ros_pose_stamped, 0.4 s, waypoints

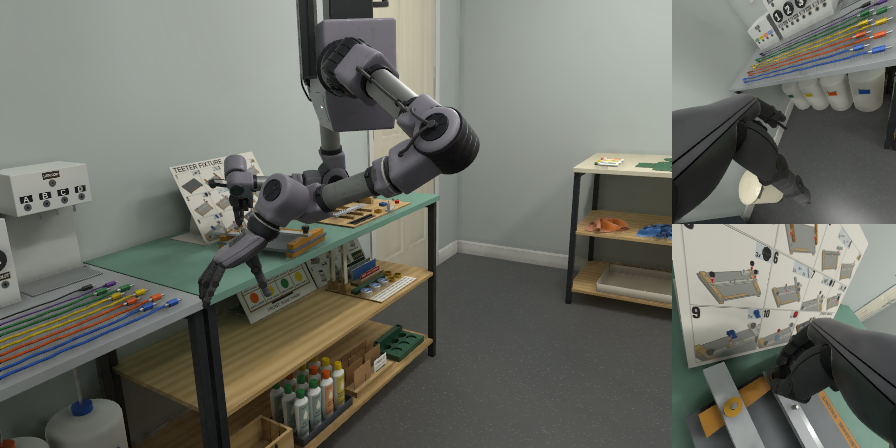R 321 -451 78, 1 0 -100, -8 -100 0, 21, tips 15 29 124, 22 64 125, 5 65 125, -12 43 56, -28 40 51. L 320 390 133, 0 0 -100, -100 0 0, 96, tips 15 12 123, 26 -105 124, 5 -106 125, -16 -106 122, -40 -102 103. Base. Camera 284 1428 541, -16 -95 -26, -98 17 -4
right_pose: {position: {x: 0.3215, y: -0.4505, z: 0.0778}, orientation: {x: -0.999, y: 0.040, z: -0.003, w: 0.001}}
right_gripper: {position: 0.0205}
right_thumb: {thumb_x: 0.0148, thumb_y: 0.0289, thumb_z: 0.1244}
right_index: {index_x: 0.0220, index_y: 0.0640, index_z: 0.1250}
right_middle: {middle_x: 0.0050, middle_y: 0.0649, middle_z: 0.1250}
right_ring: {ring_x: -0.0118, ring_y: 0.0430, ring_z: 0.0555}
right_little: {little_x: -0.0277, little_y: 0.0400, little_z: 0.0507}
left_pose: {position: {x: 0.3204, y: 0.3896, z: 0.1331}, orientation: {x: 0.707, y: -0.707, z: 0.000, w: 0.000}}
left_gripper: {position: 0.0960}
left_thumb: {thumb_x: 0.0150, thumb_y: 0.0120, thumb_z: 0.1231}
left_index: {index_x: 0.0259, index_y: -0.1054, index_z: 0.1244}
left_middle: {middle_x: 0.0050, middle_y: -0.1062, middle_z: 0.1253}
left_ring: {ring_x: -0.0161, ring_y: -0.1063, ring_z: 0.1217}
left_little: {little_x: -0.0397, little_y: -0.1020, little_z: 0.1032}
base: {forward: 0.0000, left: 0.0000, turn_left: 0.000}

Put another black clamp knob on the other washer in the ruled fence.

right_pose: {position: {x: 0.3213, y: -0.4497, z: 0.0774}, orientation: {x: -0.973, y: -0.230, z: -0.001, w: 0.001}}
right_gripper: {position: 0.0269}
right_thumb: {thumb_x: 0.0148, thumb_y: 0.0263, thumb_z: 0.1244}
right_index: {index_x: 0.0220, index_y: 0.0667, index_z: 0.1250}
right_middle: {middle_x: 0.0050, middle_y: 0.0679, middle_z: 0.1251}
right_ring: {ring_x: -0.0116, ring_y: 0.0431, ring_z: 0.0556}
right_little: {little_x: -0.0273, little_y: 0.0392, little_z: 0.0514}
left_pose: {position: {x: 0.3204, y: 0.3897, z: 0.1334}, orientation: {x: 0.707, y: -0.707, z: 0.000, w: 0.000}}
base: {forward: -0.0001, left: -0.0002, turn_left: 0.000}
